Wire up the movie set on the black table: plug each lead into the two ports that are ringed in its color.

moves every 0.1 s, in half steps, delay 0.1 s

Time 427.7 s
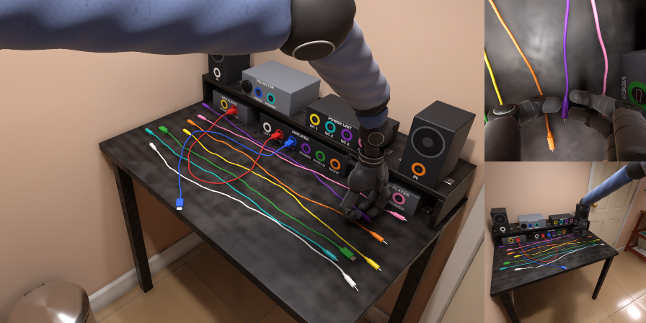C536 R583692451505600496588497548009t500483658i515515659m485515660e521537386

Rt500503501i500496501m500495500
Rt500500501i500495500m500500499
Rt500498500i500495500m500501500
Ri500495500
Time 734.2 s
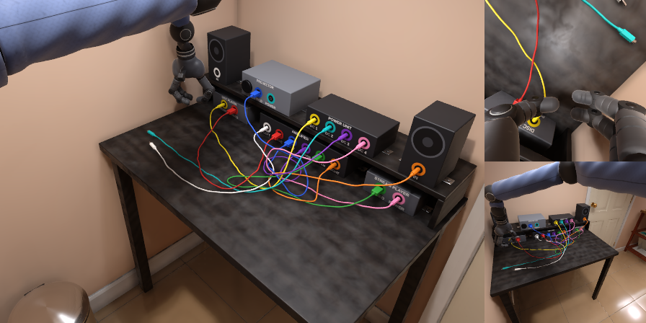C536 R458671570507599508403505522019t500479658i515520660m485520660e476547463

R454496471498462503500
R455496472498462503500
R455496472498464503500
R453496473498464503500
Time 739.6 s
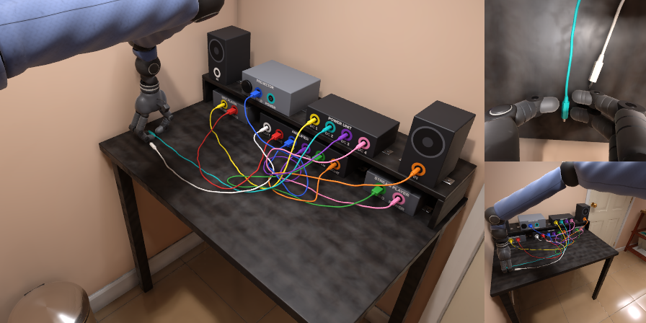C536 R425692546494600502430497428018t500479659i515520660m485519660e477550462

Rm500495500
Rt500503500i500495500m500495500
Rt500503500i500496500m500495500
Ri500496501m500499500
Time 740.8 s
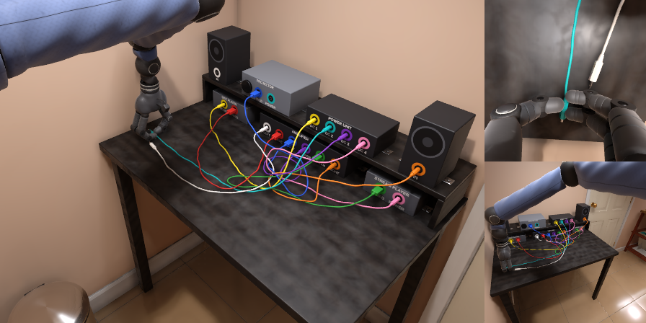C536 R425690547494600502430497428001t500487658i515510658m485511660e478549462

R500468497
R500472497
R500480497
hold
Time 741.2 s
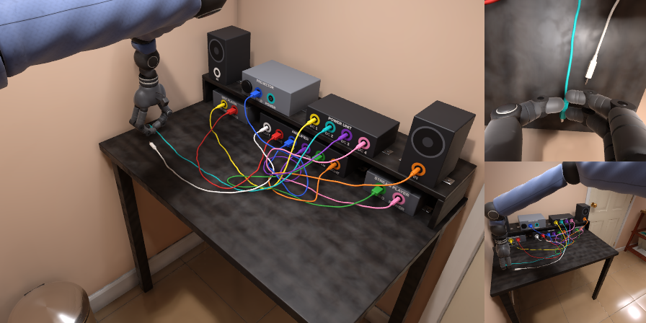C536 R425685546494600502431497428001t500487658i515510659m485511660e479547461

hold
hold
R498496499
R498492499
R498474499500502500500
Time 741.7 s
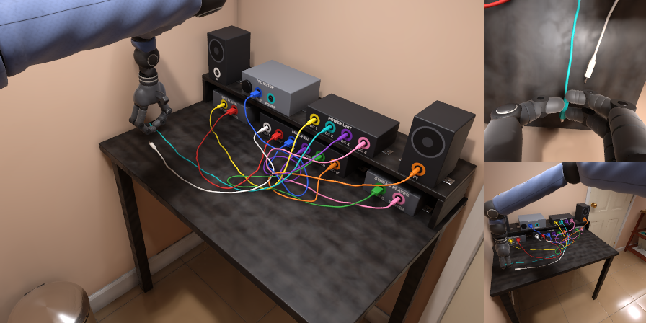C536 R425684547494600502430497428001t500487658i515510659m485511660e479546461

R500456497500506500500
R507440495500516500500e511476489
R518434494499528502500
R550440491499530502500
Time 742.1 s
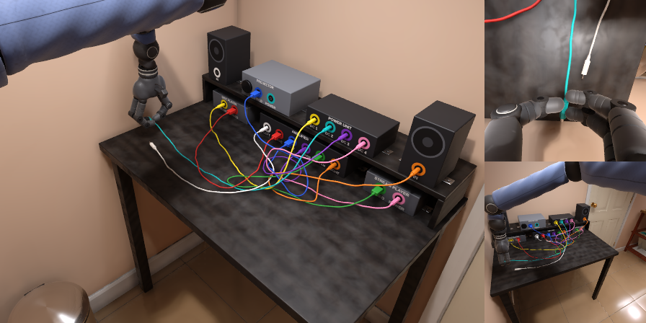C536 R426677546494600502426497433001t500487658i515510659m485511660e481543458

R584454484498530499500
R595452486498532499500
R590446487499536502500e535486456
R580444486499538502500e532490459
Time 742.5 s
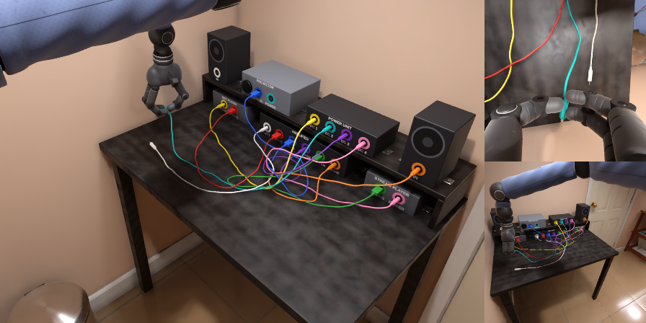C536 R442665544494600503412497452001t500487658i515510659m485511660e490540449

R574444487498538499500e530496462
R573448489498536499500e523490467
R572456486498536499500e521496471
R574458487498538499500e520502472
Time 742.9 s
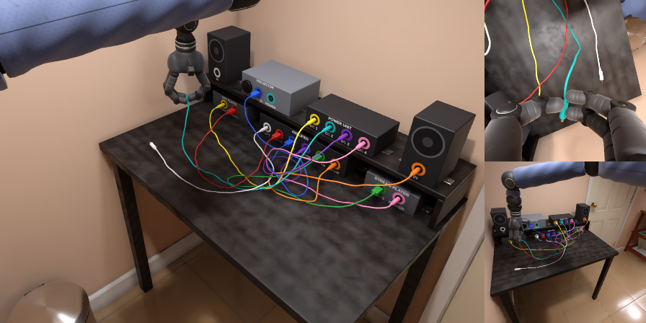C536 R462653542495600504402495482001t500487658i515510659m485511660e499537436

R573464489500538500500e517502475
R572474486499536502500e515500474
R572478486500536500500
R573482489500538500500
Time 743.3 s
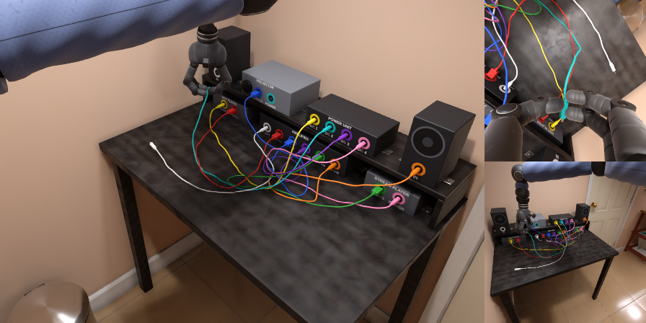C536 R476647540495600505400494507001t500487658i515510659m485511660e503536431

R573482489500538500500
R572488486498538499500
R572490486500538500500
R571496487500536500500
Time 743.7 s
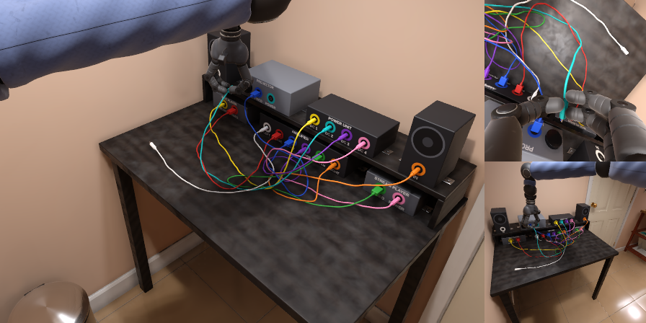C536 R493644537496600506407494536001t500487658i515510659m485511660e506538425

R571504487500536500500e502504497
R563522491501532498500
R551538494501524498500
R528540497501512498500
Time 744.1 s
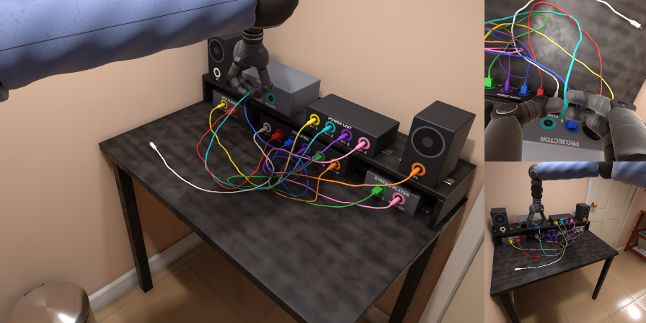C536 R510648535497600507421493561001t500487658i515510659m485511660e508540422

R510528500501504498500
R501516498
R498506499
hold
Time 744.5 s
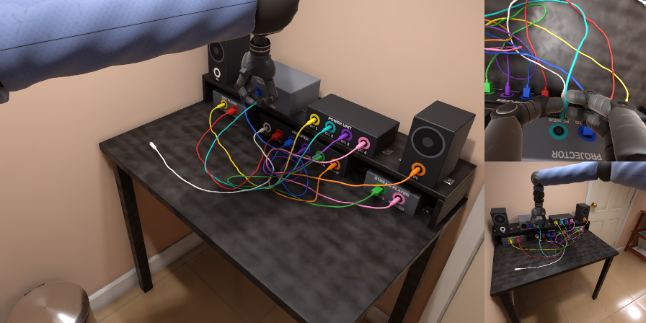C536 R513654536498600507423494564001t500487658i515510659m485511660e508542423

hold
hold
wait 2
R503496502
R509496507
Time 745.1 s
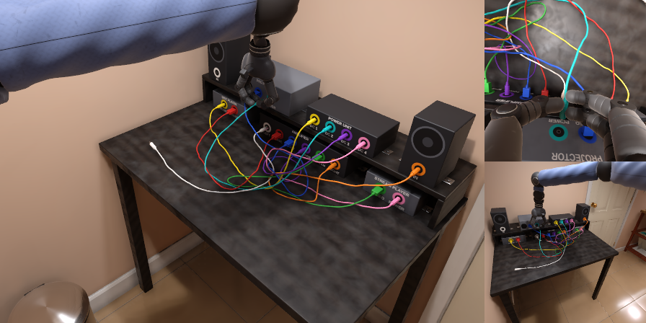C536 R513654536498600508423494564001t500487658i515510659m485511660e508542423

R513496510
R513496510
R511494509
R509494507
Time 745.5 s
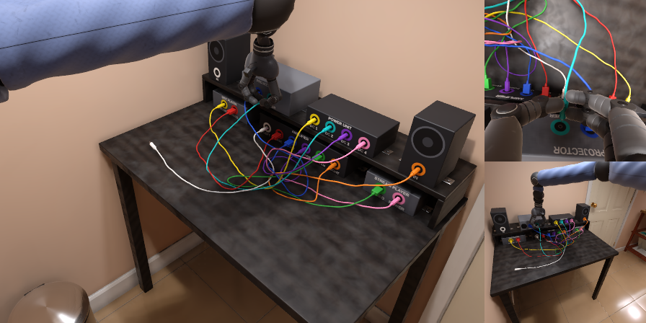C536 R516655539498600507423494564001t500487658i515510659m485511660e506542426

R506498505
R502502501
R501500498
R501500498
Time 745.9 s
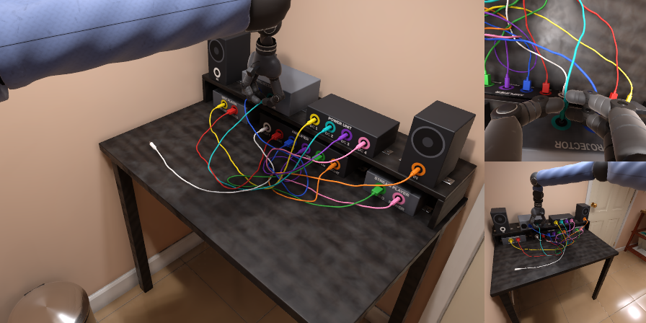C536 R518655540498600507423494564001t500487658i515510659m485511660e505542427

R500500500
hold
R498498499
R500496500
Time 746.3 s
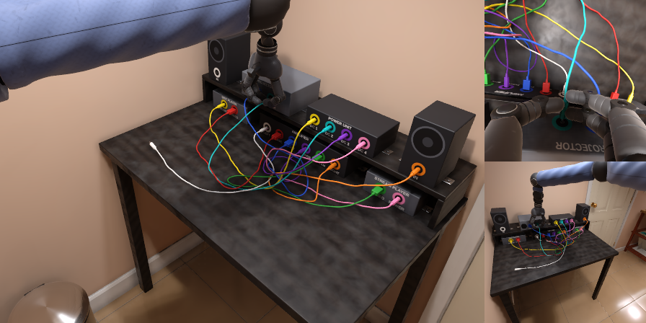C536 R518656540498600508423494564001t500487658i515510659m485511660e505543428

R502496501
R502494504
hold
R502496501
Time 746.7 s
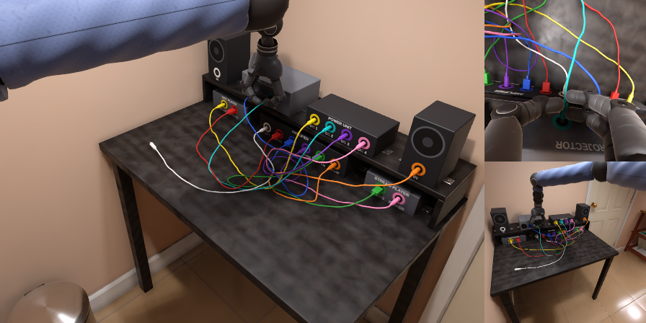C536 R519656541498600508423494564001t500487658i515510659m485511660e505543428

hold
hold
R502496501
R505494504
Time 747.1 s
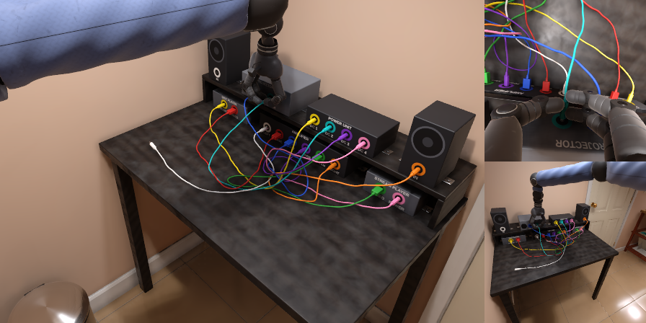C536 R519656541498600508423494564001t500487658i515510659m485511660e504543429

R508494506
R509494507
R513494510
R511494509
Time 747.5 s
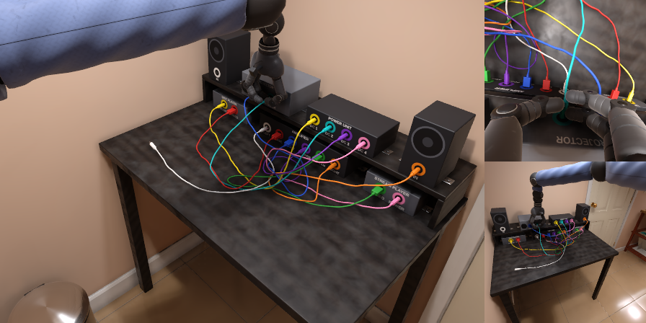C536 R520655542498600507423494564001t500487658i515510659m485511660e504543430

R513494510
R516496512
R516496515
Rt500523483i500481489m500479487
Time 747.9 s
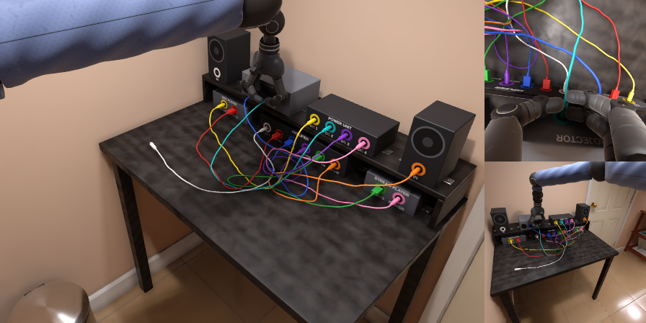C536 R520655542498600507423494564001t500487658i515510659m485511660e503543432

R514496511
R509496507
R506496505
R504496501
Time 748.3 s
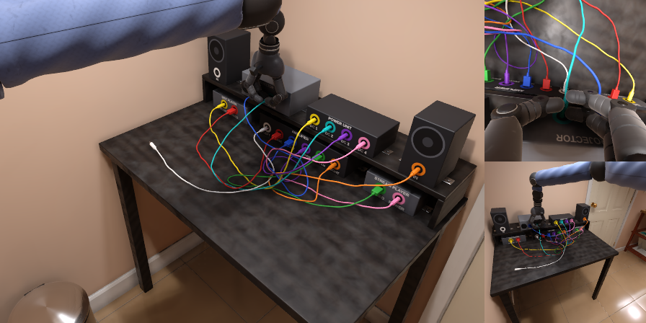C536 R520655542498600507423494564001t500487658i515510659m485511660e503543431

R501496498
hold
hold
R497494498
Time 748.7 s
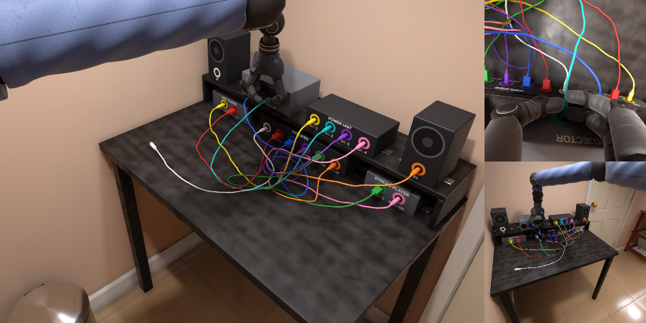C536 R520655542498600508423494564001t500487658i515510659m485511660e504543430

hold
hold
hold
hold
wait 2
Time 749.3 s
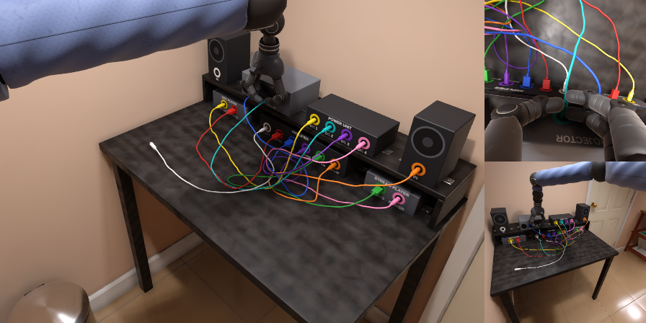C536 R520655542498600508423494564001t500487659i515509659m485511660e504543430

hold
Rt500523483m500479487
Rt500517488i500487492m500485491
Rt500505495i500499497m500497496
Rt500494500i500509500m500507499
Rt500492501i500510501m500509500
Rt500492501i500510502m500510501
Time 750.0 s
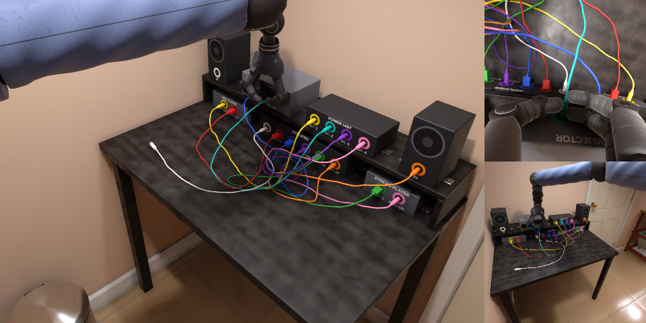C536 R520655542498600508423494564011t500482658i515516659m485515659e504543430

Rt500496500i500504501m500505501
Rt500499500m500503501
R498494496m500499500
R493480492
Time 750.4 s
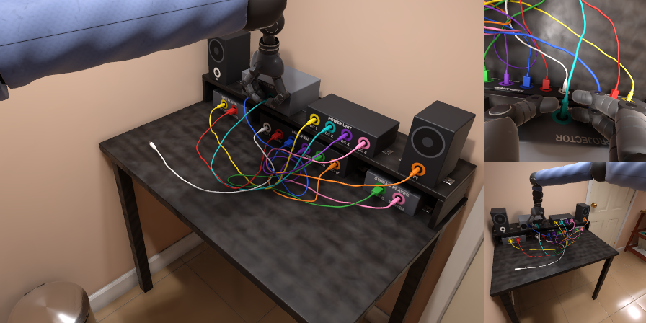C536 R520655542498600508423494564019t500478659i515520660m485521660e504543430

R487464490500498500500m500499500
R464452484500490500500
R438450482500480500500
R421462484498472499500
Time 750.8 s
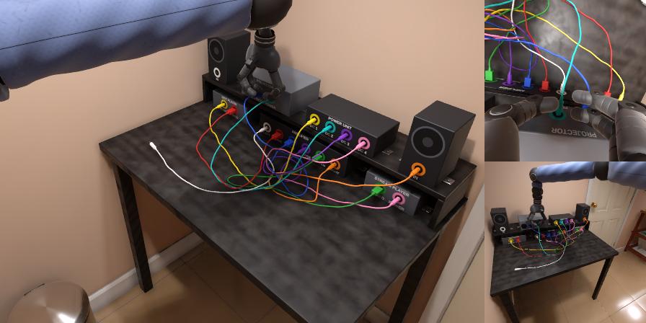C536 R513646539498600508419494558019t500478659i515520660m485520660e506540425

R413480487498468499500
R409496492498464499500e492490514
R409504492498464499500
R412504492498464499500
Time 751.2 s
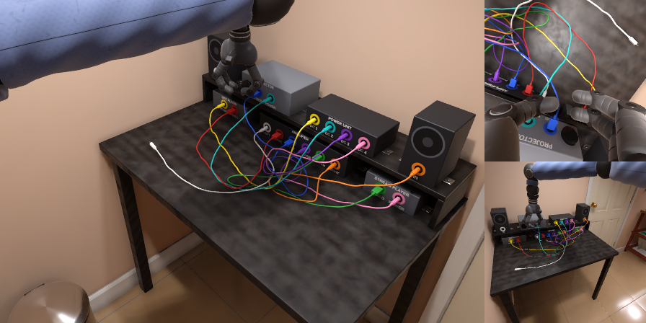C536 R493645538498600507406496535019t500478659i515520660m485520660e506538425

R415510489498464499500
R413514490500464500500
R412518489500466500500
R411522491500466500500e486500524
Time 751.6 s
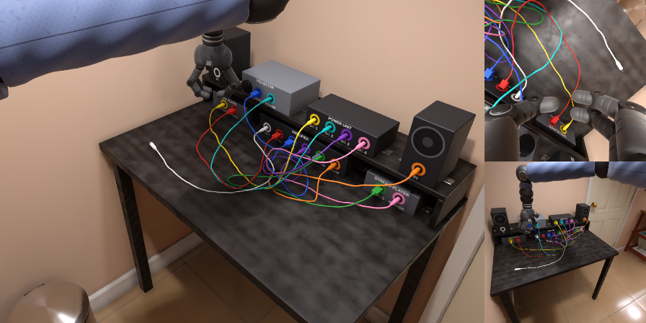C536 R477648536498600506401497511019t500478659i515520660m485520660e505539427

R411526491500464500500
R411530491500464500500
R411536491500464500500
R413538490501464498500
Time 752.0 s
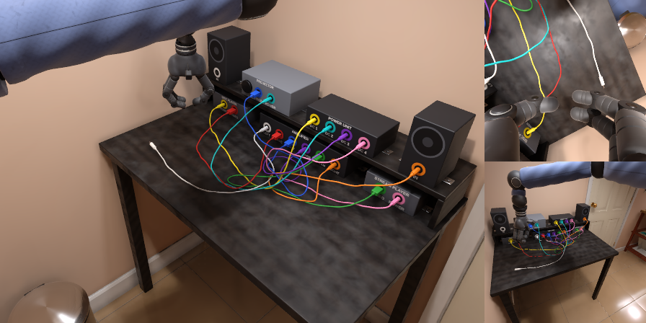C536 R455656534497600505402498481019t500478659i515520660m485520660e500539435

R412542489501464498500e476510537
R411544491502464501500e469504542
R413546490502466501500e471512540
R425546489501470498500e472520539
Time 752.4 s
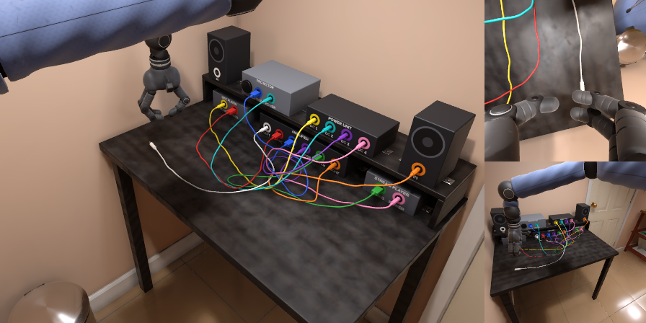C536 R438666532497600504409499458019t500478659i515520660m485520660e496540441

R438548492501476498500e476520534
R464542494502486501500e483520522
R485528496500494503500
R495512496
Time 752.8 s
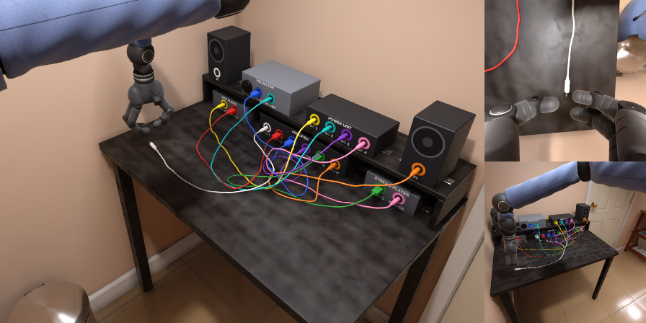C536 R428676531497600504417500445019t500478659i515520660m485520660e490543449

hold
hold
R498496499
hold
hold
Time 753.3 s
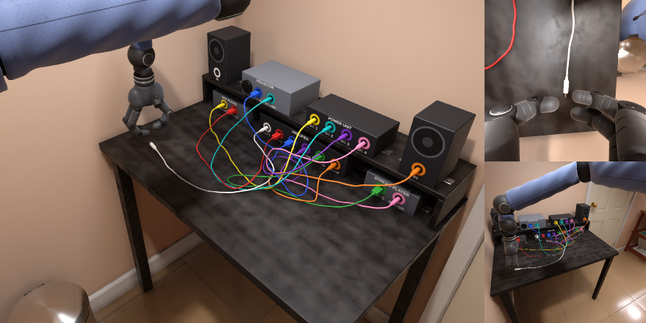C536 R427677531496600504417499444019t500478659i515520660m485520660e490544449

R503508492
R508524483
R510540477499500502500
R511546480
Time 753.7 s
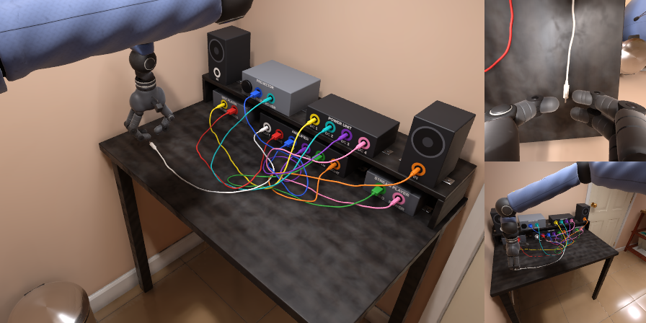C536 R429683528496600504417499444019t500478659i515520660m485520660e491547448

R508542486499498502500
R502532491
R498522496
R500514497
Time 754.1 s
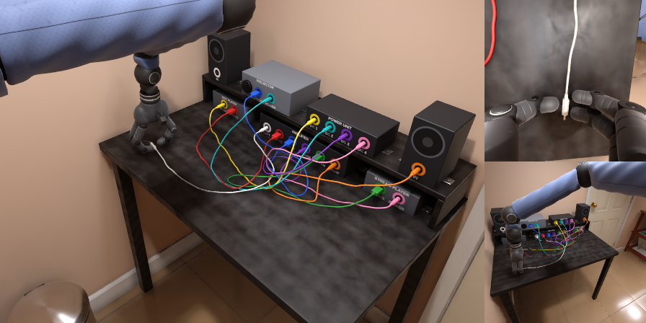C536 R430691527495600503417498444019t500478659i515520660m485520660e491551448

R500506497
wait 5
Rt500501500
Ri500499501
hold
hold
Rt500504501i500495501m500495500
hold
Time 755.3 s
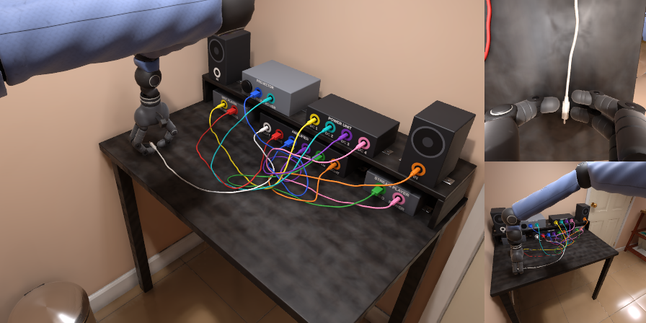C536 R430692527495600503417498444017t500479658i515519660m485520660e491551448

Rt500504500i500495500m500495500
Rt500504500i500495500m500495500
Ri500495500m500495500
Rt500498500i500496501m500499500
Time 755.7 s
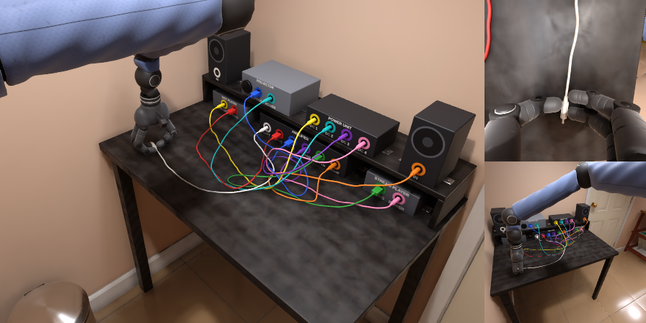C536 R430692527495600503417498444006t500485658i515513660m485513660e491551448

Rt500498500i500495500m500501499
Rt500504498i500497499m500495498
Rt500514493i500491495m500488494
Rt500522486i500485490m500482489
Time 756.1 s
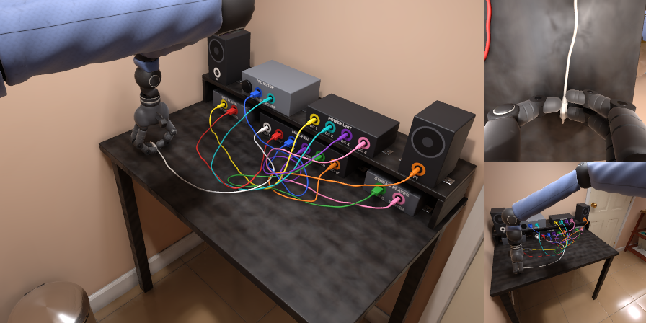C536 R430692527495600503417498444005t500483658i515510660m485513660e491552448

R498494499t500523484i500482489m500480488
R498488499
R497478498e500488500
R497468498t500522484m500480488
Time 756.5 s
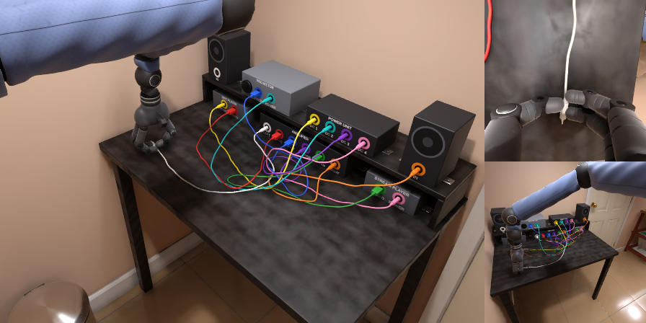C536 R430691527495600503417498444001t500487658i515509659m485511659e491551448

R498468499i500482489
R498472499
R500480497
hold
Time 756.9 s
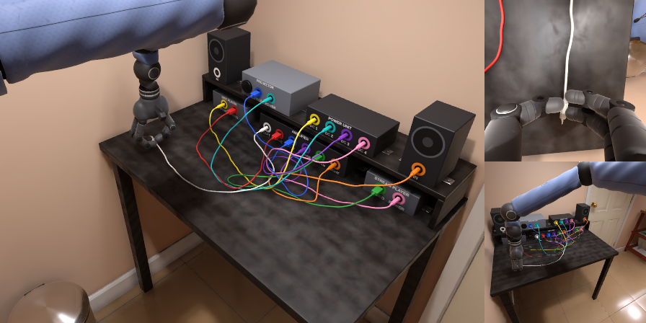C536 R430685527495600503417498444001t500487658i515509659m485511660e492548446

R497496498
hold
hold
R498476499500502500500
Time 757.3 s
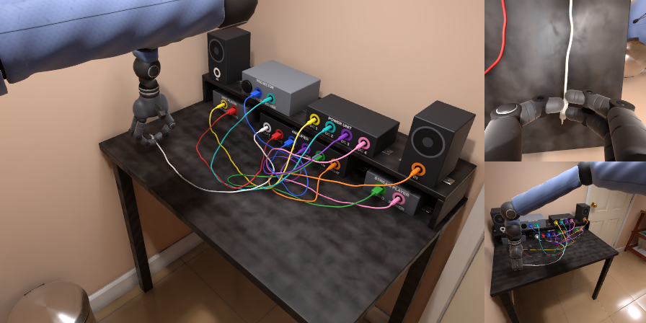C536 R430684527495600503417498444001t500487658i515509659m485511660e492548446

R498452499500506500500
R502432504500516500500
R509422512500526500500e509474489
R524430537499530502500
